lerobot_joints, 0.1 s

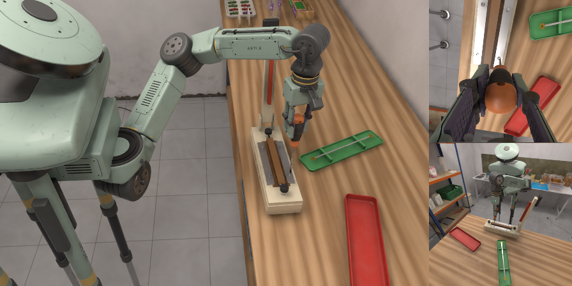R joints -65 120 71 90 -121 -106 -137, 684 98 239, 0 0 -100, 98 22 0, 31. Torso joints 603. Base. Camera 443 -657 889, 2 73 -68, 100 -4 -1
{"j1.pos": -65.3, "j2.pos": 119.5, "j3.pos": 71.3, "j4.pos": 90.4, "j5.pos": -120.9, "j6.pos": -105.9, "j7.pos": -136.8, "grip.pos": 26, "t1.pos": 602.5, "forward.pos": 0.0, "left.pos": 0.0, "turn_left.pos": 0.0}

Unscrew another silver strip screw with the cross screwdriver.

{"j1.pos": -62.9, "j2.pos": 116.2, "j3.pos": 68.5, "j4.pos": 89.3, "j5.pos": -117.1, "j6.pos": -109.3, "j7.pos": -112.6, "grip.pos": 18, "t1.pos": 602.5, "forward.pos": 0.0, "left.pos": 0.2, "turn_left.pos": 0.0}
